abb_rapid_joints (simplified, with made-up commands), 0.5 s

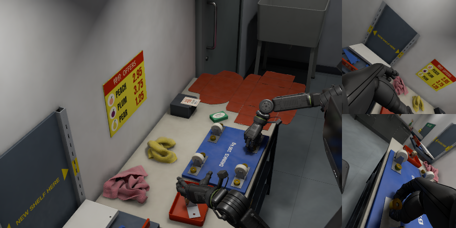R joints -40 55 25 98 96 -57 -69, 314 -450 41, 0 0 -100, 68 73 0, 22, tips 13 21 105, 20 55 106, 5 56 106, -8 34 55, -18 33 50. L joints 36 29 -10 107 69 -66 73, 576 124 383, 6 -97 -22, -97 -11 22, 81, tips 13 10 103, 18 -89 104, 3 -89 105, -11 -90 102, -24 -88 86. Torso joints 791. Base. Camera 552 1045 1249, 8 -82 -56, -100 -7 -4
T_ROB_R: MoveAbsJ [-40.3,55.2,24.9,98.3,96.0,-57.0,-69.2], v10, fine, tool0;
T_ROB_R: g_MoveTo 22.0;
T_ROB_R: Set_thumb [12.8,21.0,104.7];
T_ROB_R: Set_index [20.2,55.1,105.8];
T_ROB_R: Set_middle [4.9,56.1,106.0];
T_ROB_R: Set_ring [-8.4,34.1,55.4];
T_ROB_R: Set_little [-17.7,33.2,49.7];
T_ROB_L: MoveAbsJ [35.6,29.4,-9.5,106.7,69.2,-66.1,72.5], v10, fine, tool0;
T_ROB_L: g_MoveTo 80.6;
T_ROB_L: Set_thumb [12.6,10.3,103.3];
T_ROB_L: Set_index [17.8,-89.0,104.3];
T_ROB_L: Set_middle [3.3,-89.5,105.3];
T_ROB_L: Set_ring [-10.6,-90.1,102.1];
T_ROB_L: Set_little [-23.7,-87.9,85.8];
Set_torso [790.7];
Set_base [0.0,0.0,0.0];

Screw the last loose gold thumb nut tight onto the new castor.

T_ROB_R: MoveAbsJ [-46.5,45.7,29.0,111.7,63.3,-43.6,-17.6], v150, fine, tool0;
T_ROB_R: g_MoveTo 4.1;
T_ROB_R: Set_thumb [15.6,48.1,94.6];
T_ROB_R: Set_index [18.2,41.2,100.7];
T_ROB_R: Set_middle [4.1,42.0,99.3];
T_ROB_R: Set_ring [-8.4,34.1,52.3];
T_ROB_R: Set_little [-17.7,33.2,47.7];
T_ROB_L: MoveAbsJ [35.7,29.3,-9.6,106.7,69.2,-66.1,72.6], v10, fine, tool0;
Set_base [0.0,-0.1,0.0];
